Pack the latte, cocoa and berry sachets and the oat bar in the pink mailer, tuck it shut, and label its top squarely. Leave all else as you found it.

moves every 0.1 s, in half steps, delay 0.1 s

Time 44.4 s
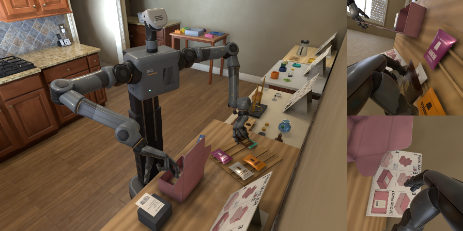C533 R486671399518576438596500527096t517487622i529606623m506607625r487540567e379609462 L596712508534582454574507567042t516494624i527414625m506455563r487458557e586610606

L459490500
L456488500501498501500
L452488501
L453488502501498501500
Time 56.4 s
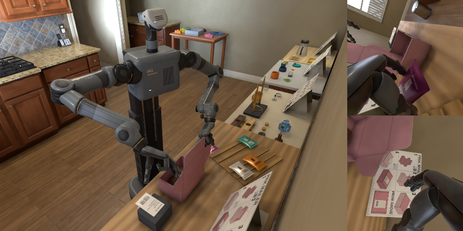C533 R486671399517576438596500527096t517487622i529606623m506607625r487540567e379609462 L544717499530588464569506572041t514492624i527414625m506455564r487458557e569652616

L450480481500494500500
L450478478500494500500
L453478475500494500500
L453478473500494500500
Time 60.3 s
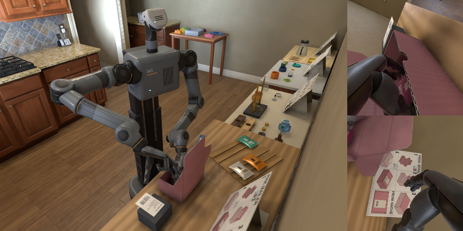C533 R486671399518576438596500527096t517487622i529606623m506607625r487540567e379609462 L508735456538588472551506586044t513494624i527412625m506455563r486457556e533684572

L501466501t500501500i500499500
L501460501t501505500i501494500m500500502r500501502
L500464500t503510500i501490500m500500506r500501505
L500472500t504512500i501491500r500502508
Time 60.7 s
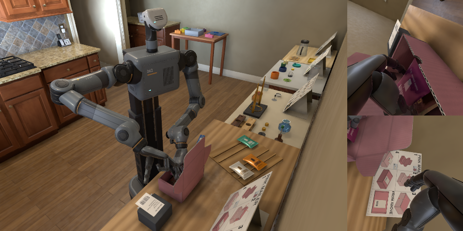C533 R486671399518576438596500527096t517487622i529606623m506607625r487540567e379609462 L508728456538588471551506586050t513498624i528407625m506455564r487458557e535684572

L500486500t503506500i500496500m500500506r500502506
Li500501500m500500505r500501505
Lm500501505r500500503
hold
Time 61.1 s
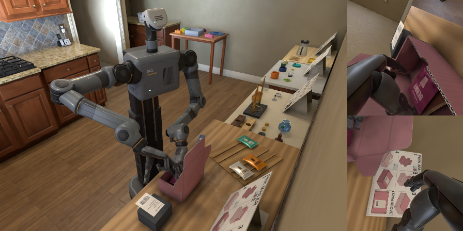C533 R486671399518576438596500527096t517487622i529606623m506607625r487540567e379609462 L508725456538588472551506586061t516506624i528401625m506456572r487460565e535683572

L499496501i500499500
L499486501i500499500m500500501r500500501
L497472503
L497446506500502500500
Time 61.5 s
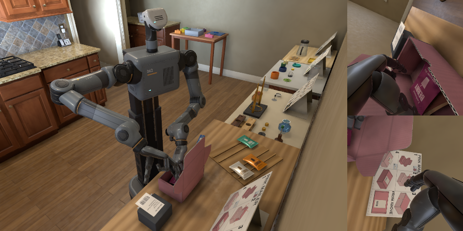C533 R486671399518576438596500527096t517487622i529606623m506607625r487540567e379609462 L507723456538588472551506586061t516506624i528401625m506457575r487460566e536683572

L497424514500504500500t500501500
L508430541500514500500
L521446570500526500500
L533472586500534500500
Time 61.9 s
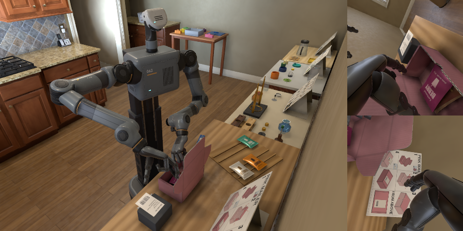C533 R485671398518576438596500527096t517487622i529606623m506607625r487540567e379609462 L508710462535588468558506581062t516507624i528401625m506456575r487460567e540682574

L539494592501538501500
L540506594501538501500
L539512592501538501500
L537516591501538501500
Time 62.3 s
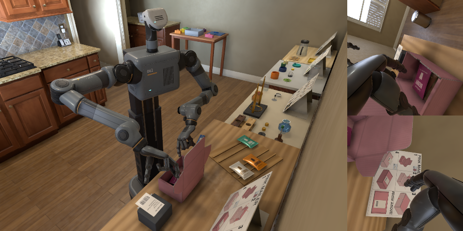C533 R486671399518576438596500527096t517487622i529606623m506607625r487540567e379609462 L515708481525588460577507563062t516507624i528401625m506456575r487460567e558673592

L539518592501538501500
L540522594501538501500
L540526594501538501500
L540526591501538501500
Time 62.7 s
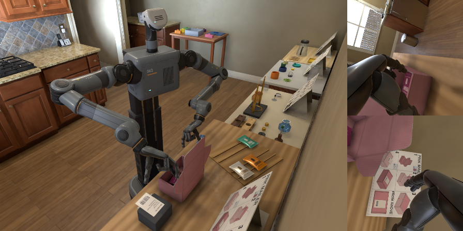C533 R486671399518576438596500527096t517487622i529606623m506607625r487540567e379609462 L523712501513588454592507539062t516507624i528401625m506456575r487460567e574651607

L542524587501536501500
L541522580501532499500
L538520571501528499500e514424498
L535520571503528500500e499458514
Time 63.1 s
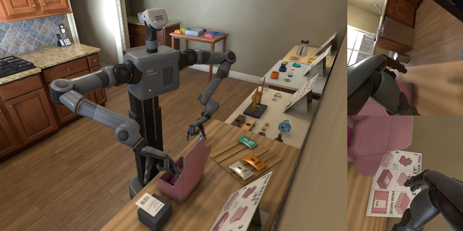C533 R486671398517576438596500527096t517487622i529606623m506607625r487540567e379609462 L530717519501588453599506515062t516507624i528401625m506456575r487460567e584624608

L536520581503532500500
L537520588501536501500
L538520585501536501500
L535520574501532501500
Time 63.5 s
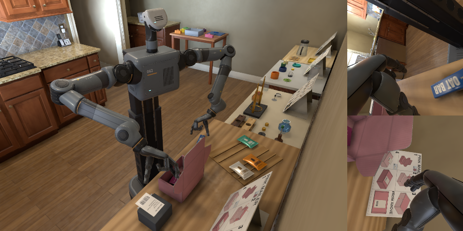C533 R486671399518576438596500527096t517487622i529606623m506607625r487540567e379609462 L537721536490588454599507491062t516507624i528401625m506456575r487460567e583616612

L527516556503524500500
L518510535503514500500
hold
L504502504500502500500
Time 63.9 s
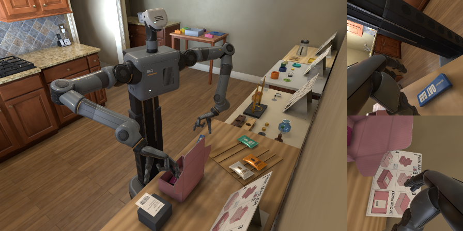C533 R486671399518576438596500527096t517487622i529606623m506607625r487540567e379609462 L541723546482588456597508476062t516507624i528401625m506456575r487460567e582614614

hold
L500500500
L499502499t501497500i500504500
L497512497t500491500i499510500
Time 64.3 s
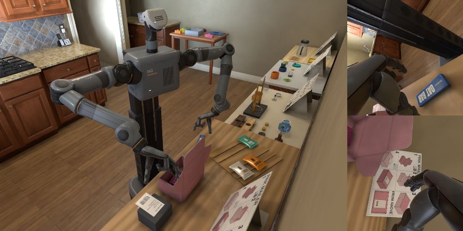C533 R486671399517576438596500527096t517487622i529606623m506607625r487540567e379609462 L542723546482588456597508476062t516507624i528401625m506456575r487460567e582614614

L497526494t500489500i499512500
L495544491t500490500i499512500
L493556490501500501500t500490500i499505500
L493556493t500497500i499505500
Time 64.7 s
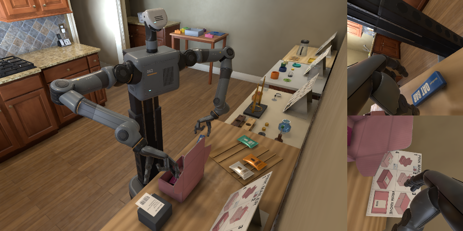C533 R486671399518576438596500527096t517487622i529606623m506607625r487540567e379609462 L541731545482588456597508476043t517495624i527415625m506456575r487460567e583619613

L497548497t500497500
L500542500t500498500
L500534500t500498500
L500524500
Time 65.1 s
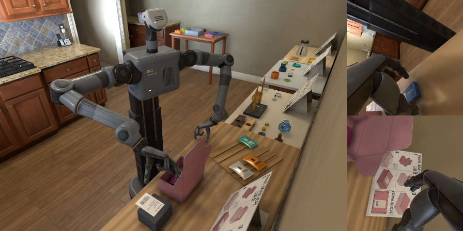C533 R486671399517576438596500527096t517487622i529606623m506607625r487540567e379609462 L540741544481588457597509476037t517491624i527418625m506456575r487460567e582629610

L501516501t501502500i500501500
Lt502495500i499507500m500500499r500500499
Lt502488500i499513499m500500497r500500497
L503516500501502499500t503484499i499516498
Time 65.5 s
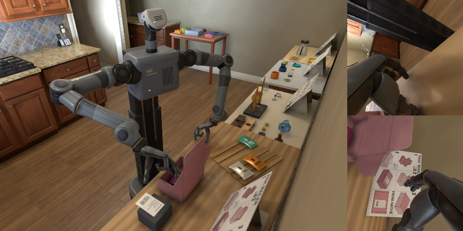C533 R485671399518576438596500527096t517487622i529606623m506607625r487540567e379609462 L540741544481588457597509476037t515492624i527419625m506456574r487460566e582631610

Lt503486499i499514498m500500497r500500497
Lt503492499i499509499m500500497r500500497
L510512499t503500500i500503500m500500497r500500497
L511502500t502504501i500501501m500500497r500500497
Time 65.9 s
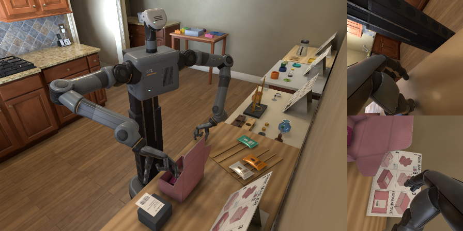C533 R485671399518576438596500527096t517487622i529606623m506607625r487540567e379609462 L539742544480588458596510475024t515480623i526423624m506456570r487460562e582631610

L511488503t502505501i500500501m500500497r500499498e504478502
L507462507t501506500m500500499
L504438510t500505500i500498500m500500506r500500506
L501428513t500505500i500496500r500500506
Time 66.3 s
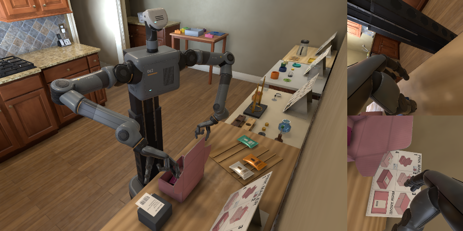C533 R486671399517576438596500527096t517487622i529606623m506607625r487540567e379609462 L541736545481589457596508475029t517485623i526422625m506456568r487459560e583627610

L502434511m500500506r500500506
L504454507r500500503
L503474503
hold
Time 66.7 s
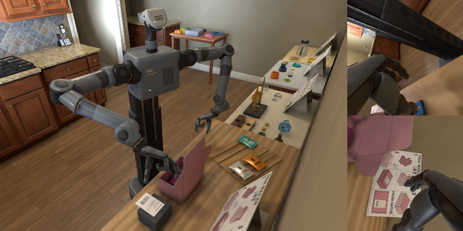C533 R486671399518576438596500527096t517487622i529606623m506607625r487540567e379609462 L541724547482589457597508475035t517489624i527419625m506457575r487459567e582615614

hold
L500500500
hold
L500500497
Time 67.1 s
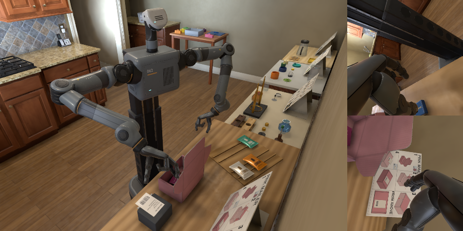C533 R486671399518576438596500527096t517487622i529606623m506607625r487540567e379609462 L541724547482589457597508475035t517489624i527419625m506457575r487459567e582614615

L496500487
L493498469500502500500
L488498446500506500500
L485500427499508501500
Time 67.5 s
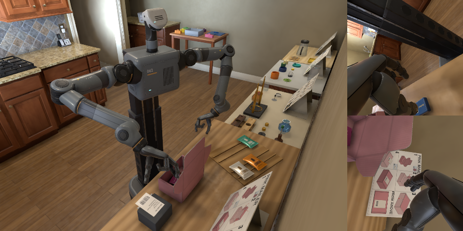C533 R486671399517576438596500527096t517487622i529606623m506607625r487540567e379609462 L540723543481589458596508474035t517489624i527419625m506457575r487459567e582616613

L482500419499508501500
L483500426499506499500e513538450
L487498447499504499500e509526459
L493498469
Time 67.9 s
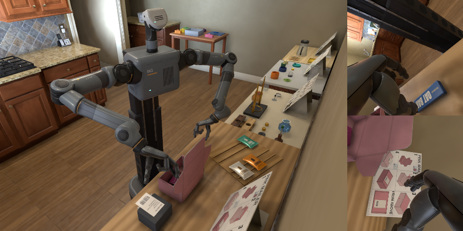C533 R486671398517576438596500527096t517487622i529606623m506607625r487540567e379609462 L537724527479588458595508469035t517489624i527419625m506457575r487459567e585626604

L496500487
L500500497500500500500
hold
L500500500
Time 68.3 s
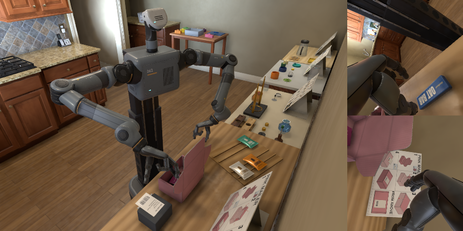C533 R486671399518576438596500527096t517487622i529606623m506607625r487540567e379609462 L536723524478588458594508468035t517489624i527419625m506457575r487459567e586628601

L499504499
L497512497
L497526494500498500500
L496544490
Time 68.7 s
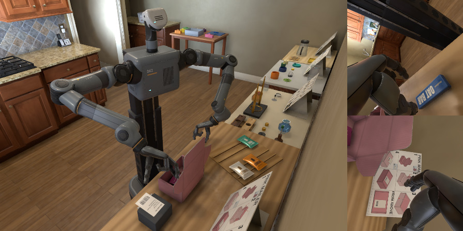C533 R486671399518576438596500527096t517487622i529606623m506607625r487540567e379609462 L536725524478588458594508468035t517489624i527419625m506457575r487459567e586629601

L496556487500496500500
L498556491
L499548496
L499540499
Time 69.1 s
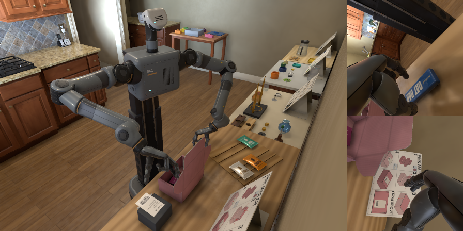C533 R486671399517576438596500527096t517487622i529606623m506607625r487540567e379609462 L535737522479588458595509470035t517489624i527419625m506457575r487459567e584637598

L500534500
L501524501
L501516501
hold
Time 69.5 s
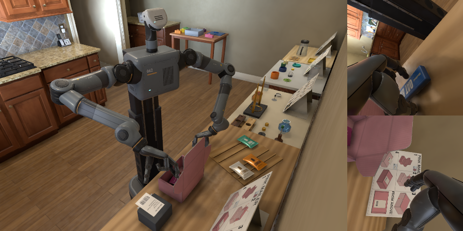C533 R486671399518576438596500527096t517487622i529606623m506607625r487540567e379609462 L535741521479588458595509470035t516489623i527418625m506457575r487459567e583642596

Lt502500500
hold
hold
L501512501t502496500i500504500
L501510501t502490500i499510500
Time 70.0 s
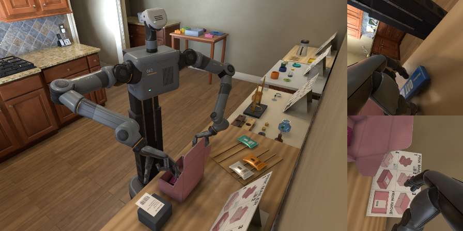C533 R485671399518576438596500527096t517487622i529606623m506607625r487540567e379609462 L535741521479588458595509470035t515489623i527419625m506457575r487459567e583642596

L501508501t502488500i499512500
L501506501t502488500
Lt501490500i499512499
L504506499t501492500i499513499
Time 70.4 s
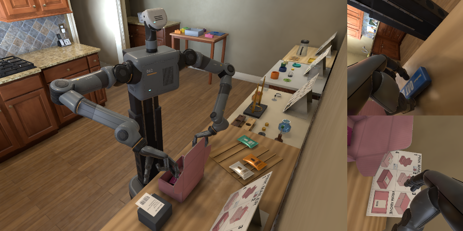C533 R485671399518576438596500527096t517487622i529606623m506607625r487540567e379609462 L534741522478588458595509470022t517478623i526423626m506457575r487459567e583642596

L506504497t500492500i499514499
Lt500491500i499514499
L507504499t500499500i499505499r500500499
L504502499t501494498i499510497m500500497r500500497
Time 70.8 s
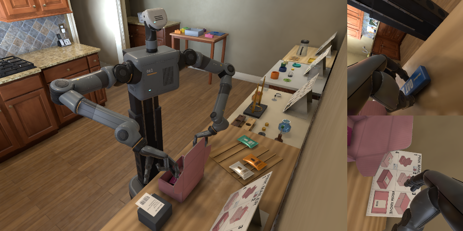C533 R486671399518576438596500527096t517487622i529606623m506607625r487540567e379609462 L534741522478588458595509470015t516473624i526427626m506457575r487459567e583642596

L504502499t502488496i499516495e503494497
L503500500t502486496m500500497r500500497e504492496
L503490500t503484496i499516496m500500497r500500497
L500478500t503485496i499514496m500500497r500500497
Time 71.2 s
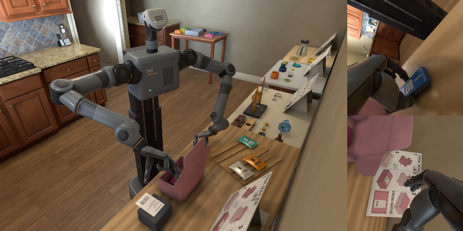C533 R486671399517576438596500527096t517487622i529606623m506607625r487540567e379609462 L535741522479588458595509470014t516474623i526430625m506456572r487459564e583641596

L499456499t503490498i499510498m500500497r500500497
L496438496500496500500t503493499i500507499m500500497r500500497
L489434483500484500500m500500497
L481438471500474500500m500500497r500499497
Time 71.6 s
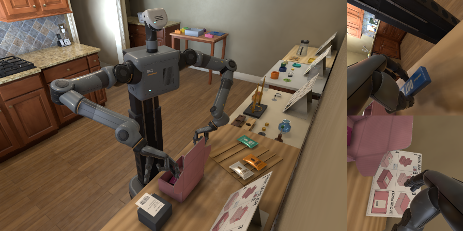C533 R486671399518576438596500527096t517487622i529606623m506607625r487540567e379609462 L535731521481588457596508473015t516474624i526429625m506456568r487459560e585635598

L476452462500468500500t501492498m500500497
L475466458500466500500
L474474456499464501500i499509498m500499499r500499499e503494492
L474476454497464500500t502490498i499511498m500499499
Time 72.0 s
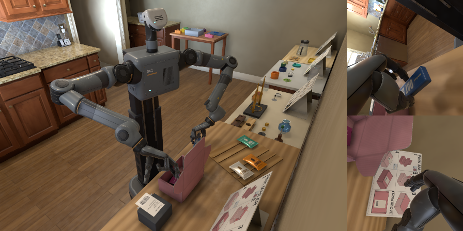C533 R486671399518576438596500527096t517487622i529606623m506607625r487540567e379609462 L530722512491589455600508496015t516474623i526429625m506456565r487458558e586631599

L472476449497464500500t502489497i499512497r500499499
L468478448499464501500t502487497i499513497
L467478443499464501500t503485496i499515496
L469480439497464500500t503484496i499516496
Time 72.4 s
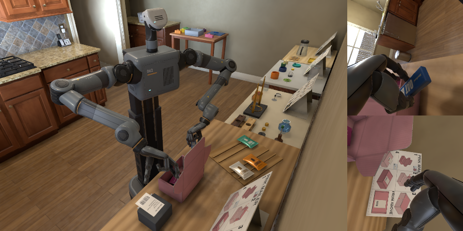C533 R486671399517576438596500527096t517487622i529606623m506607625r487540567e379609462 L525717501503589454597508522015t516474623i526429625m506455564r486457557e584635598

L470482435499462499500
L470484432499462499500
L472488431499462499500
L472492431499462499500
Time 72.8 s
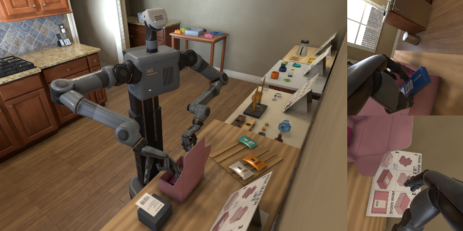C533 R486671399517576438596500527096t517487622i529606623m506607625r487540567e379609462 L518713487515588456588508547015t516473623i526430625m506455564r486457557e574657597

L470494432499462499500
L470496432500462500500
L470502432500462500500
L472504431499464499500
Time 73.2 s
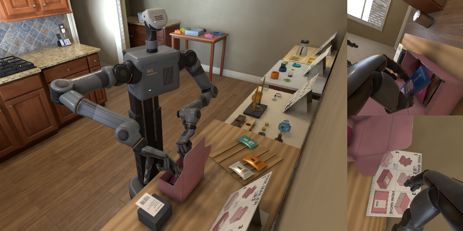C533 R486671399517576438596500527096t517487622i529606623m506607625r487540567e379609462 L512711473526589462572508569015t516473623i526430625m506455564r486457557e557674588

L472504434499466499500
L474502442499468499500
L479502457501476499500
L488504473501486499500
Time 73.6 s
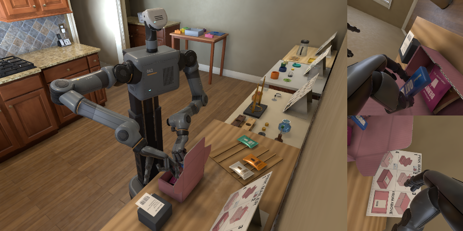C533 R486671398517576438596500527096t517487622i529606623m506607625r487540567e379609462 L507711459535588469553509584015t516473623i526430625m506455564r486457557e540682576

L496502487499492499500t504486497i499514497
Lt503491498i499509498m500500499
L499502501500500500500t503493498i499507498
Lm500499500
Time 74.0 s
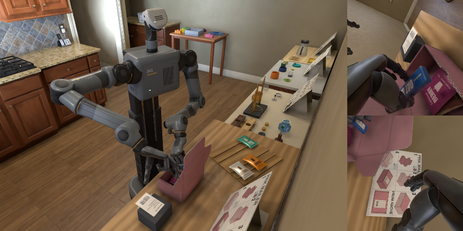C533 R486671399517576438596500527096t517487622i529606623m506607625r487540567e379609462 L506712457537588471549508587015t517474623i526429625m506455563r486457557e535683572

L500502500m500500501
L501508499
L503522500
L504542499
